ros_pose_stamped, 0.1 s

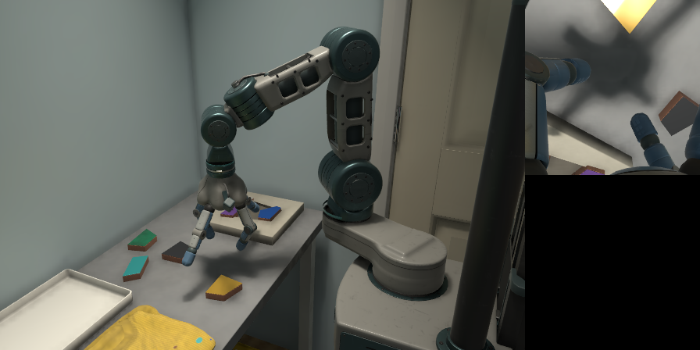R 441 83 77, 2 -4 -100, 99 -10 2, 63, tips 0 -41 158, 124 0 138, 0 41 157, -124 0 138. Camera -19 801 579, 42 -82 -38, -89 -45 -2
pose: {position: {x: 0.4406, y: 0.0831, z: 0.0774}, orientation: {x: 0.741, y: 0.671, z: -0.005, w: 0.021}}
gripper: {position: 0.0628}
thumb: {thumb_x: 0.0000, thumb_y: -0.0409, thumb_z: 0.1576}
index: {index_x: 0.1238, index_y: 0.0000, index_z: 0.1383}
middle: {middle_x: 0.0000, middle_y: 0.0408, middle_z: 0.1573}
ring: {ring_x: -0.1238, ring_y: 0.0000, ring_z: 0.1383}

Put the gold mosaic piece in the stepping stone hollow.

pose: {position: {x: 0.4188, y: 0.1290, z: 0.0764}, orientation: {x: 0.746, y: 0.666, z: -0.003, w: 0.007}}
thumb: {thumb_x: 0.0000, thumb_y: -0.0410, thumb_z: 0.1576}
index: {index_x: 0.1241, index_y: 0.0000, index_z: 0.1380}
middle: {middle_x: 0.0000, middle_y: 0.0409, middle_z: 0.1573}
ring: {ring_x: -0.1241, ring_y: 0.0000, ring_z: 0.1380}
